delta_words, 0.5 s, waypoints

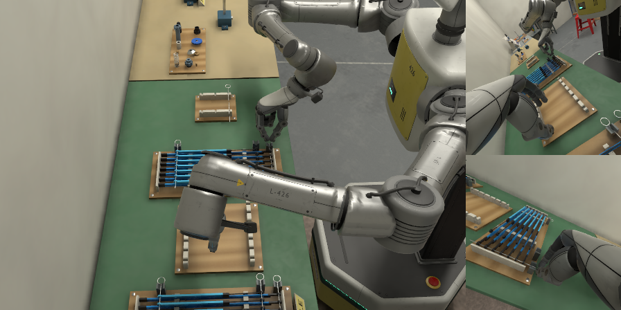R 99 968 1026, -4 98 -21, -100 -3 4, 0, tips 17 43 133, 18 57 134, 7 48 73, -11 44 65. L -39 877 637, 0 100 1, 0 1 -100, 49, tips 13 -18 134, 25 -84 136, 7 -84 136, -11 -44 71. Base. Camera 1002, 0 71 70, 100 0 0

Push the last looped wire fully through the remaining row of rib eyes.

R left 15 up 24 away 34 tipright 2t499496501i499505502m500501504r500499505 L right 0 open 1t500501500i500500500m500500500r500500500 B500500500
